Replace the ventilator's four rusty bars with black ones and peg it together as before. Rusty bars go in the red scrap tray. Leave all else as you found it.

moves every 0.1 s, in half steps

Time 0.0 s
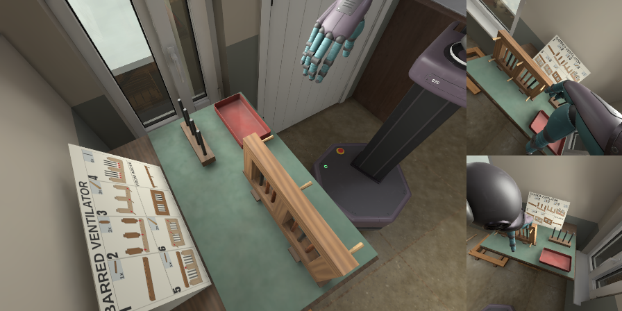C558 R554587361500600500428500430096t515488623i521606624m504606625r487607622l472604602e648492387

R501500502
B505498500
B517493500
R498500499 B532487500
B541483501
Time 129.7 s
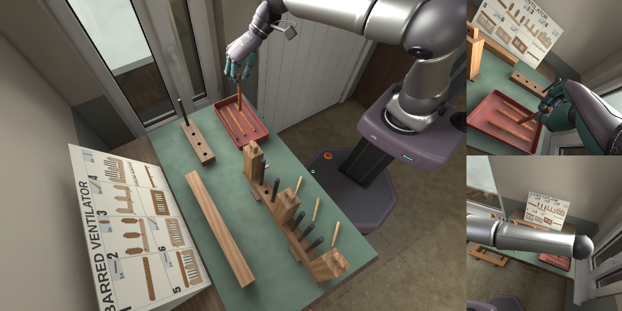C558 R499621396493600497411492455003t516540624i521557624m503558623r490540566l479539559e589564353

R461526589e430536558
R477548557e451530537
R489564526e469524515
R499566504501500504500e482518497
R509552466512500507500
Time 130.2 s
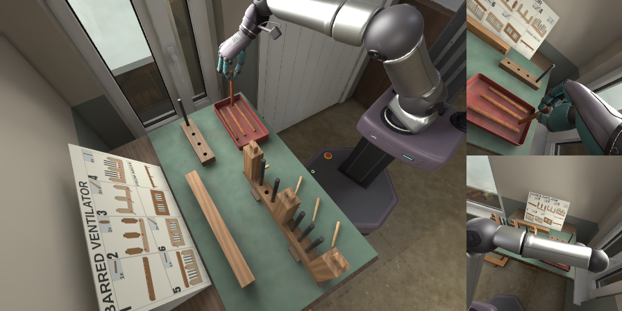C558 R493631408492600496411492455003t516540624i521557624m503558623r490540566l479539560e578570360

R516534428524500512500
R530524404536500515500
R541530400540500515500e595476391
R546544409540502515500e595486397
R546556416540502515500e589496405
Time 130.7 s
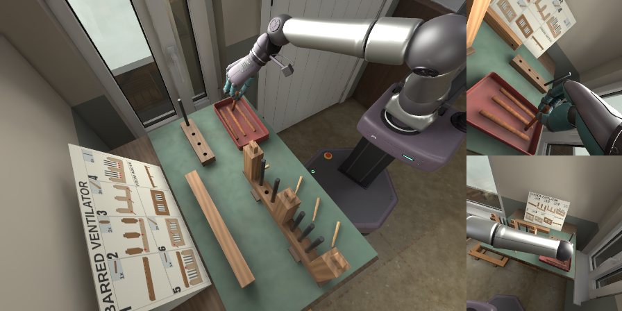C558 R498639391483597518412493454003t516540624i521557624m503558623r490540566l479539560e593566341

R541570425540502515500i500496499e578506417
R537580433541502517500e562518421
R532588445538502516500e543536421
R529594456538502516500i499496498e526562411
R522590468533502513500m500496498e511588403
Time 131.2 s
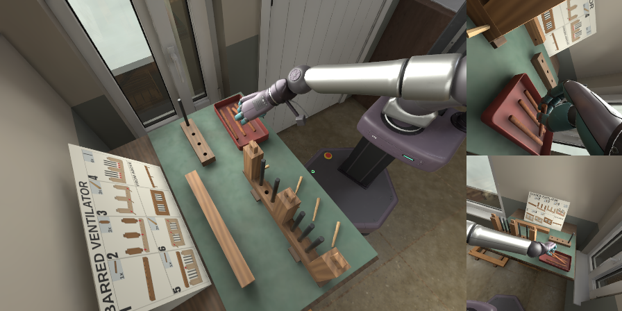C558 R505655378472585545412495453003t516540624i522557624m503559623r490540566l479539559e605571324

R515578481529502512500e503602405
R508550491519502509500
hold
R502508501502500501500
R501502502
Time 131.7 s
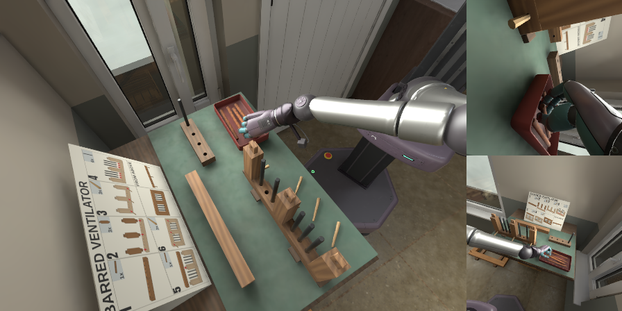C558 R507665376468576556412497453003t516540624i521558624m503559622r490540566l479539560e606585311

hold
hold
R501498502t500507498i500497499m500497499
R501496502t500502500i500499500m500499500
Rt500499500i500501500m500501500
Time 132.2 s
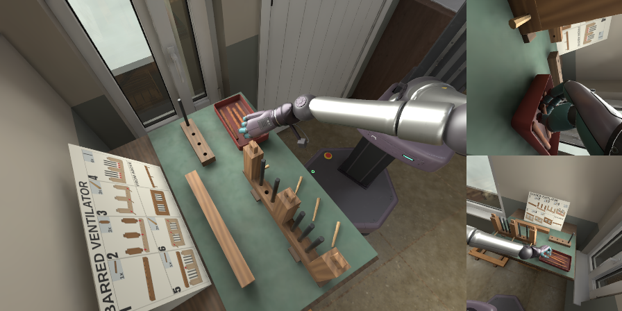C558 R507665376468576556412497453004t516539624i522558624m502559622r490540566l479539559e606585311

Rt500497500i500503500m500504500
Rt500495499i500505500m499506500
hold
Rm500500501
Rt499494500m502498501
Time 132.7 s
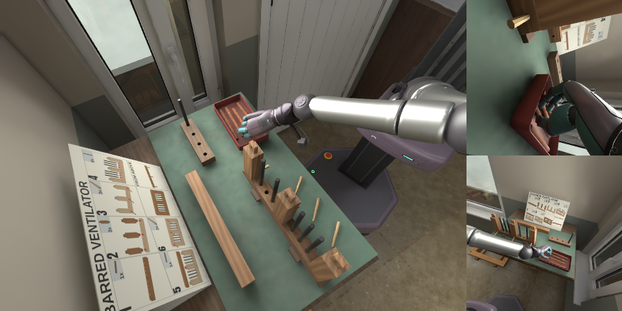C558 R507665376468576556412497453015t516534624i522563624m502564622r490540566l479539559e606584311

R501496502i501501501m503499502
R501464498i502501501m503502502
R501426496i502502501
R493402496494504500500t500499500m502502501
R480396502485508500500
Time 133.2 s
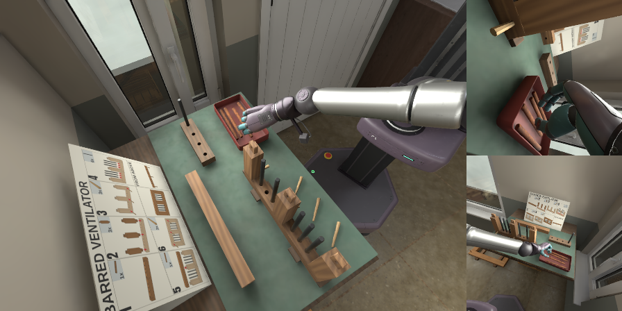C558 R506656375468577555411497454021t515529624i524565625m505565625r490540566l479539559e610574318

R461402509478514502500
R447408518471520502500
R440416522467522501500e467508508
R437420527465524502500e453526495
R437422527463524503500
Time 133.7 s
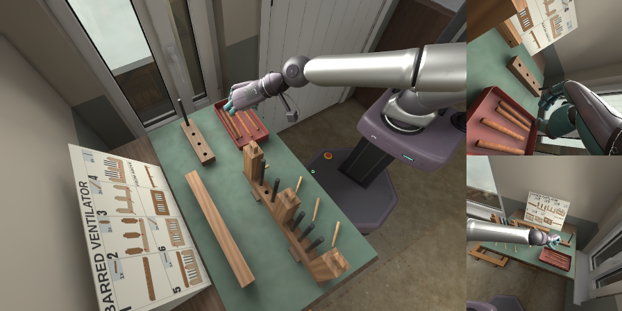C558 R496637377474587543406488467022t515529624i524565625m506565625r490540566l479539560e608567327

R437422527463524503500
R437422527463524503500
R438426524465524502500
R456446519473518502500
R476470511
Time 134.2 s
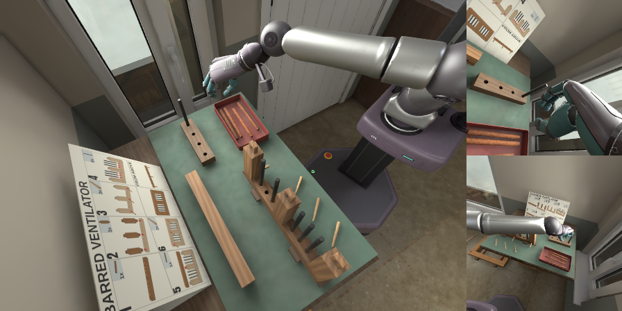C558 R483622382478595524403481487022t515528624i524565625m506565625r490540566l479539559e596571331

hold
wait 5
R502498499
hold
hold
hold
